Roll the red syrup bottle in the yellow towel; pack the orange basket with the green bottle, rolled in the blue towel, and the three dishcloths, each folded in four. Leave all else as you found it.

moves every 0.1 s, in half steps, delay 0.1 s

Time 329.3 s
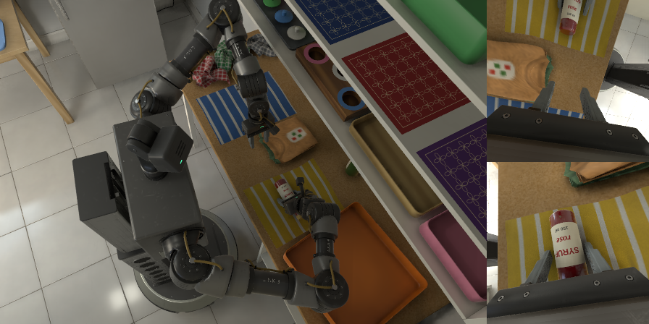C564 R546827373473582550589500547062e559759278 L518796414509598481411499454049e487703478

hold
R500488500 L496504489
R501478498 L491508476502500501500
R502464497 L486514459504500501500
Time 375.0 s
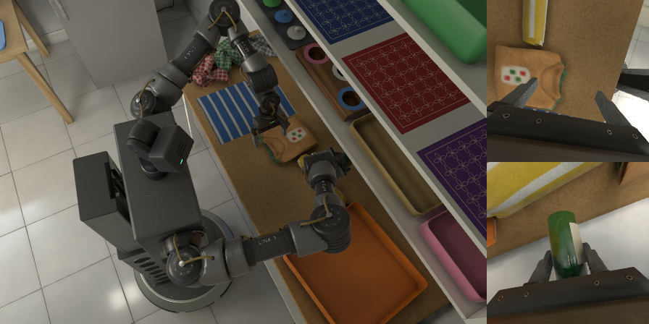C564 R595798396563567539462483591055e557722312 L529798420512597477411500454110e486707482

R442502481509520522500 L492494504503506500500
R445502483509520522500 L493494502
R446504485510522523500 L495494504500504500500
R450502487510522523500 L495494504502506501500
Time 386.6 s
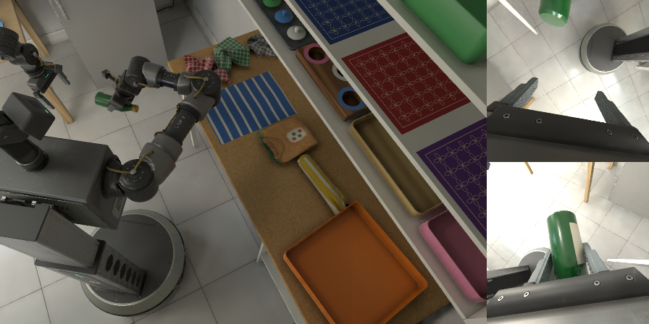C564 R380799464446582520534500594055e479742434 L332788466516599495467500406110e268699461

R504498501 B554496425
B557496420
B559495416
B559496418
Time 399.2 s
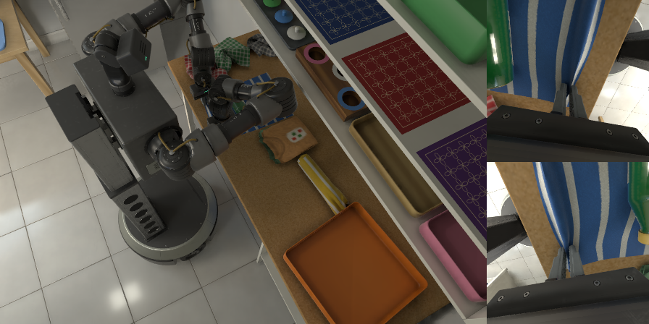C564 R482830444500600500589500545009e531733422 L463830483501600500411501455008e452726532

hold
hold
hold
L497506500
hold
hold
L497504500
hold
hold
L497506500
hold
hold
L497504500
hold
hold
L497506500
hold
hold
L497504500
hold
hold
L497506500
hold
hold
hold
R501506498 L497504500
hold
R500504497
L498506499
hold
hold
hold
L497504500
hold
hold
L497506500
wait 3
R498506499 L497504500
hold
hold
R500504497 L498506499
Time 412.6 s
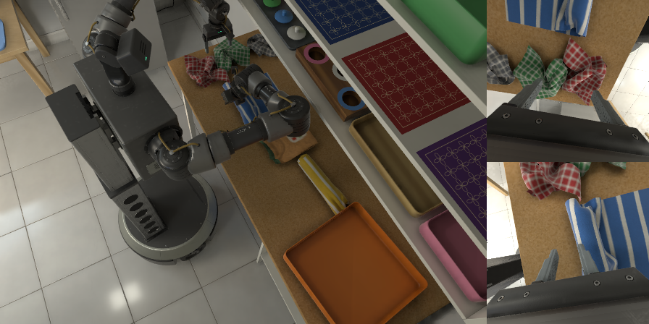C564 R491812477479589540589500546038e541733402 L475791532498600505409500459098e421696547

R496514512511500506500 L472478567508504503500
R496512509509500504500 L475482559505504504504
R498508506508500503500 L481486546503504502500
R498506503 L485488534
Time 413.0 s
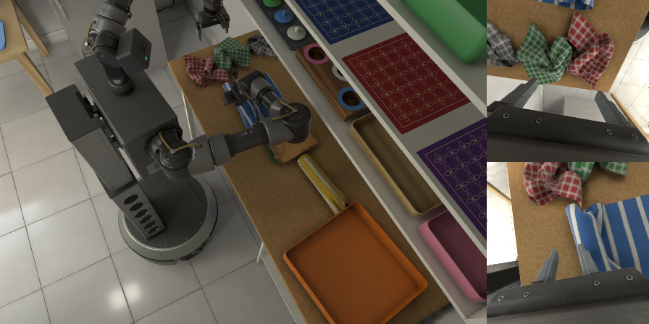C564 R490815479477586545589500546038e542738400 L470787543497600508408500461110e416694549

R500504500 L491494518
R500502500502500501500 L497498508503500500500
L500500500
hold
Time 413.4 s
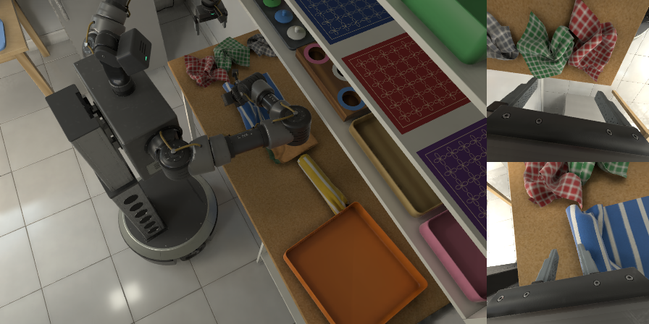C564 R490816480476585547589500546038e542740399 L468785548496599510407500463110e414694549

hold
hold
hold
R498504499
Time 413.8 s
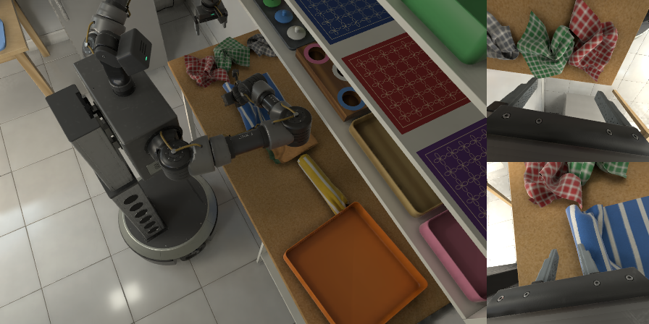C564 R490816480476585547589500546038e542740399 L468785548496599510407501463110e414694549

R500506500501500498500
R508506503
R517502508
R523502510
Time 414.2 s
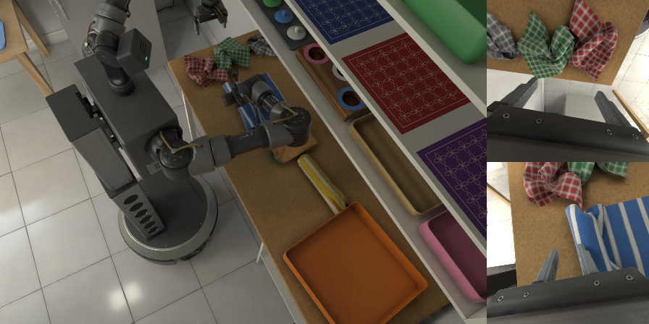C564 R491816480476585548589499546038e543741399 L468785548496599510407501463110e414694549

R523502512
R523502512
R522500511
R522502511
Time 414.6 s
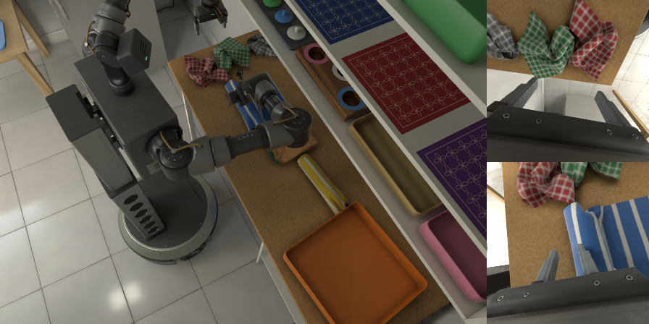C564 R495817482476585547589500546038e543741398 L468785548496599510407501463110e414694549

R522502511
R522504511
R524504511
R523506512
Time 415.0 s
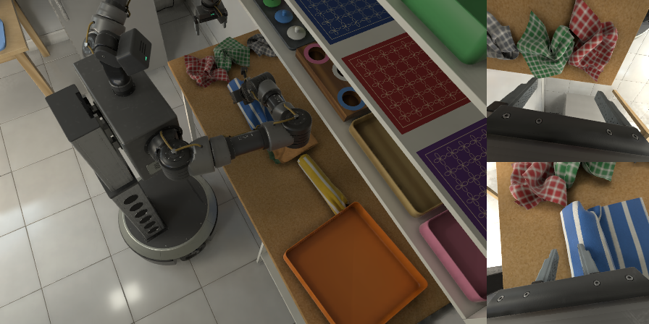C564 R499817484476585547589500546038e543741398 L468785548496599510407501463110e414694549

R523506512
R522506511
R522506511
R522508511
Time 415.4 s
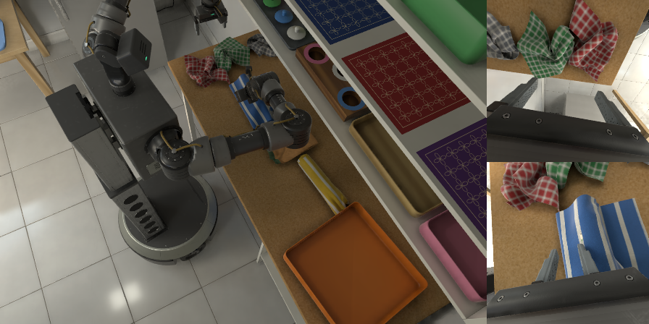C564 R504818487476585547589500546038e543743399 L468785548496599510407501463110e414694549

R520510510
R520512510
R520512510
R522508511
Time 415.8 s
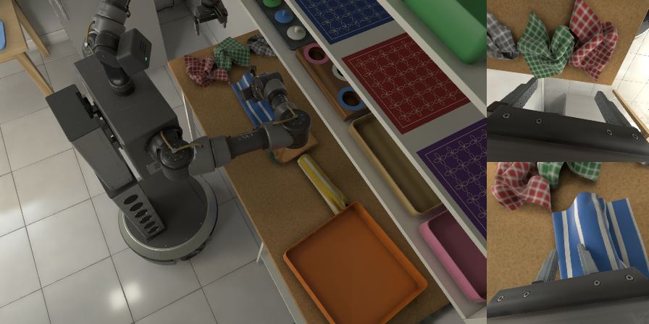C564 R509821489476585547589500546038e542744400 L468785548496599510407501463110e414694549

R520504510
R522502511
R520500510
R522500511
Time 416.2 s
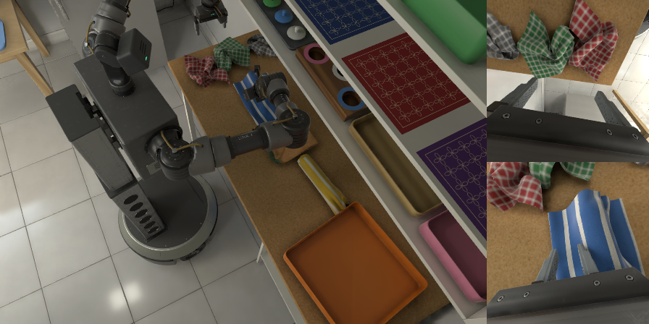C564 R512822491476585547589500546038e542745400 L468785548496599510407501463110e414694549

R522500511
R522502511
R522502511
R522504511
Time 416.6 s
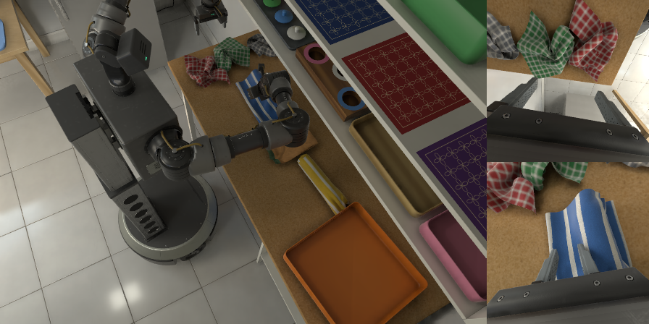C564 R517822494476585547589500546038e541745402 L468785548496599510407501463110e414694549

R523504510
R523506510
R524506511
R522506511
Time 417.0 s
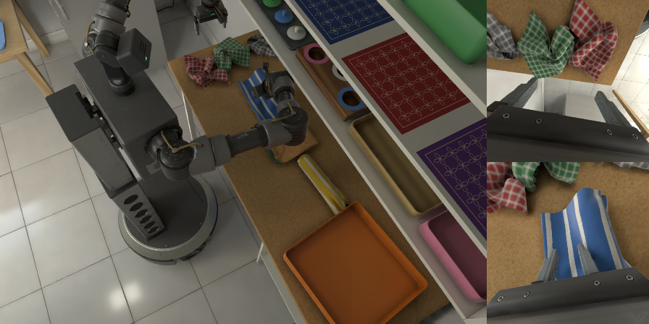C564 R521822495476585547589500546038e541745403 L468785548496599510407501463110e414694549

R522504511
R522504511
R522506511
R522510511
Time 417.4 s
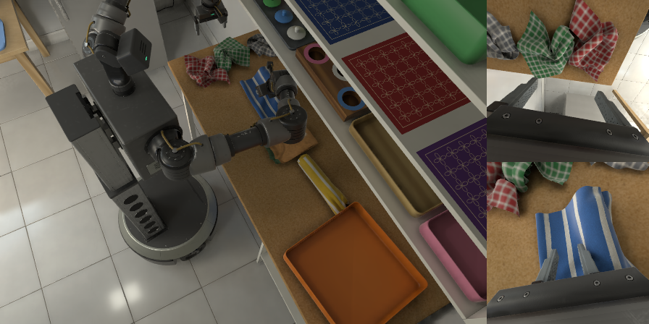C564 R526824498476585547589500546038e540746406 L468785548496599510407501463110e414694549

R520510510
R512506507
R506502502
hold
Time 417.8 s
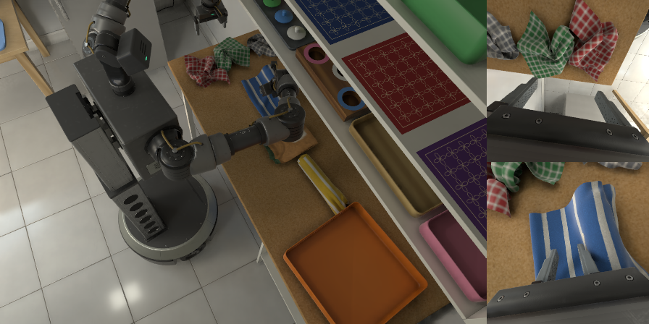C564 R529825500476585547589500546038e539747407 L468785548496599510407501463110e414694549

hold
R500500500
hold
hold
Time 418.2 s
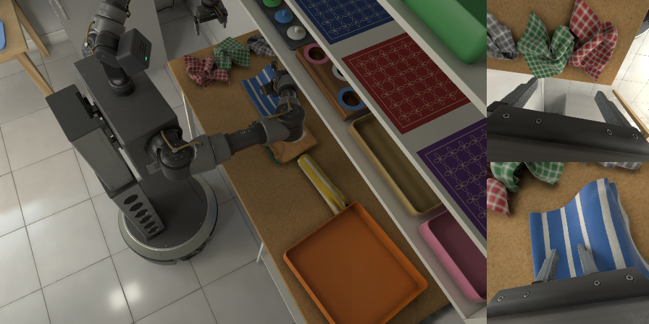C564 R530825500476585547589500546038e539747408 L468785548496599510407501463110e414694549

hold
R498496499 L502506497498498499500
R498492499 L506514492495494496500
R498488499 L513522490492492494500
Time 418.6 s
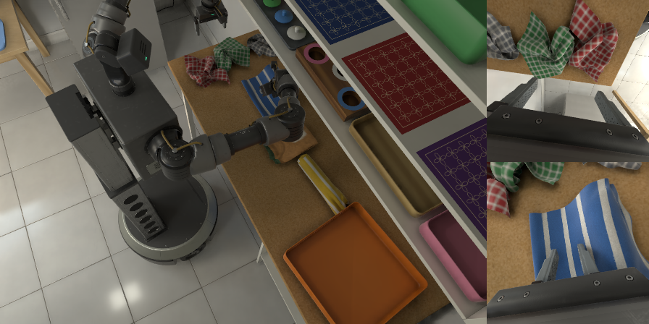C564 R529825500476585547589499546038e539747407 L469787547497600509408501461110e414695550

R496486499 L518528486490490490500
R494484498 L524534485488486489500
R494484498 L526536482487484488500
R492484497 L533534482488484486500
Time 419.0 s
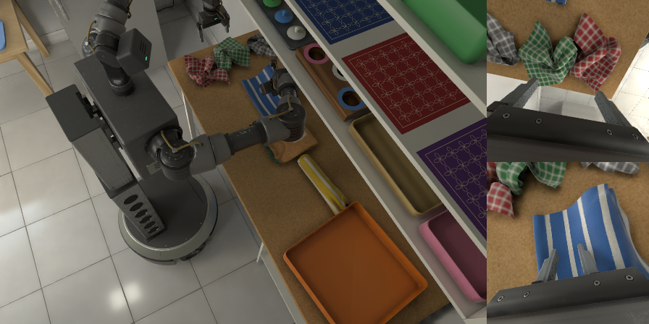C564 R528822499476585547589499546038e540745407 L473793544504600501412504453110e414701554

R492486497 L535534484488484486500
R491488496 L538532483486484485500
R492492494 L539530484486486485500e499532514
R488492493 L541526486486488485500
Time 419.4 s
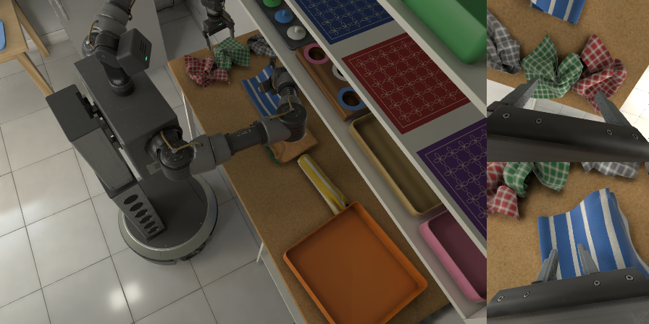C564 R527820499476585547589499546038e540744406 L480799541513599494418507444110e414707556

R486492492 L544524485488490483500
R486492492 L546524485487494480500
R486494492 L552522487487498478500
R483494492499500502500 L557520491488500476500
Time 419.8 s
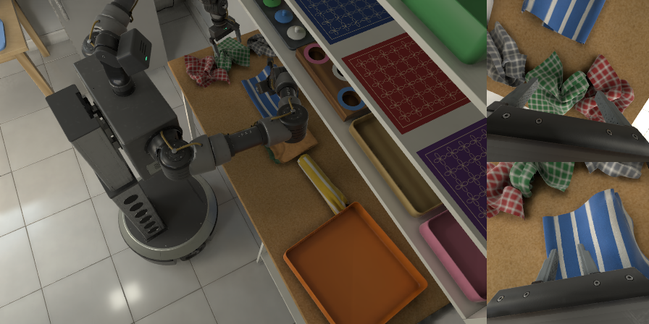C564 R524818497476585547589499546038e541743404 L490804538527595485422512438110e415716559

R482496491 L559518492490500477500
R482496491 L556516492490500480500
R484498491 L552512491490500483500
R488498493 L542508494494500485500
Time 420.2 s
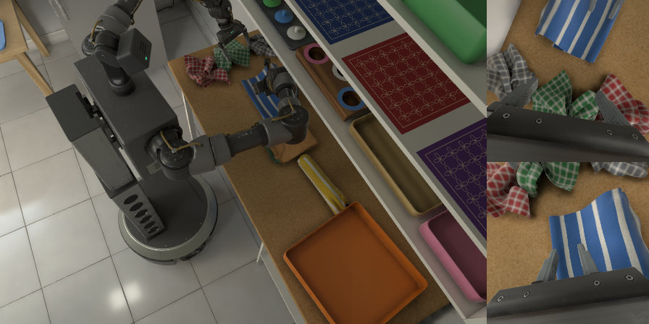C564 R521817496476585547589500545038e541743403 L500807537538590479424518437110e416722561

R491500496 L532504497494500488500
L517502498
hold
R498500499
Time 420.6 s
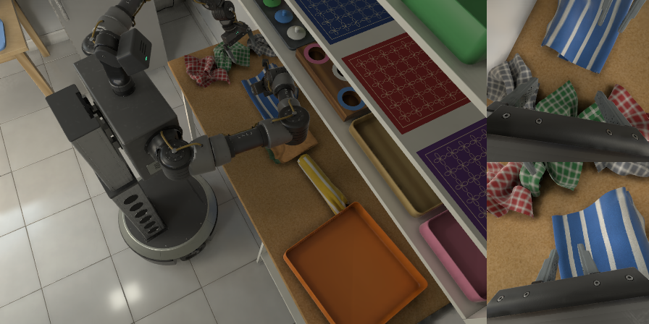C564 R520817495476585547589500545038e541743402 L506808536544587476425520437110e417726561

hold
hold
R514498508501502488517 L500500500
R529498514501502476534
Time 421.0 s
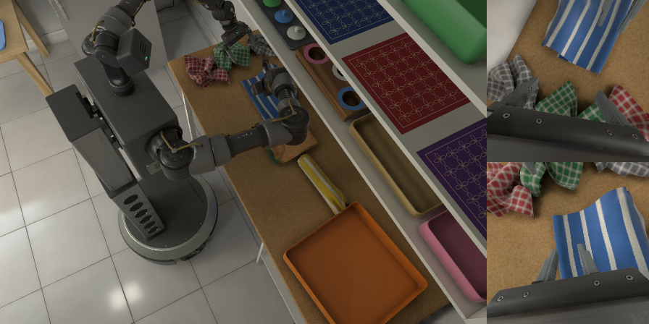C564 R520817495476585547589500545038e541743402 L506808536544587476425520437110e417726561

R537496520501502468500e492472524
R537496520501502468535e490472523
R537498520503502470500 Le501496498
R538500519501502468515
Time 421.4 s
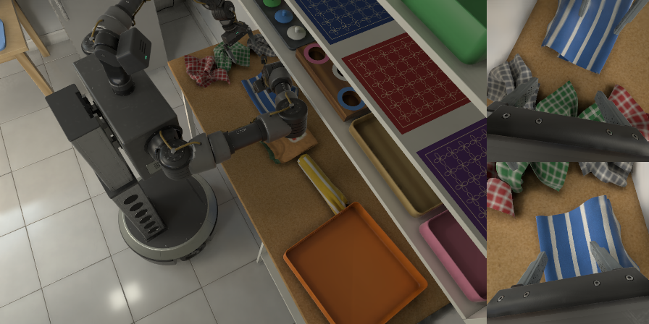C564 R528817499497587548587479544088e539738407 L506809536544587476425520437110e417726561

R539498522500504470500
R540502520497506470507
R538504519494506471500
R538506519493506472500
